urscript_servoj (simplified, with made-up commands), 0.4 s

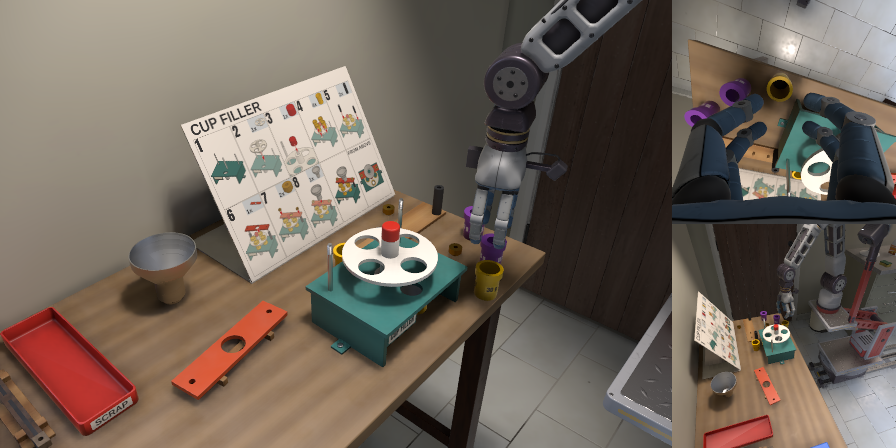R joints -15 9 134 0 38 -95, 647 95 141, 0 0 -100, -33 94 0, 44, tips 19 -30 147, 18 30 147, -18 30 147, -18 -30 147. Torso joints 374. Base. Camera 305 835 657, 57 -62 -55, -74 -68 -1
servoj([-0.2603, 0.1560, 2.3333, 0.0056, 0.6547, -1.6500])
rq_move(166)
set_thumb([0.019, -0.030, 0.147])
set_index([0.018, 0.030, 0.147])
set_middle([-0.018, 0.030, 0.147])
set_ring([-0.018, -0.030, 0.147])
set_torso([0.374])
set_base([0.000, 0.000, 0.0000])

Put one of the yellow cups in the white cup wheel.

servoj([-0.2426, 0.2437, 2.3944, 0.0029, 0.5039, -1.7088])
set_index([0.018, 0.030, 0.146])
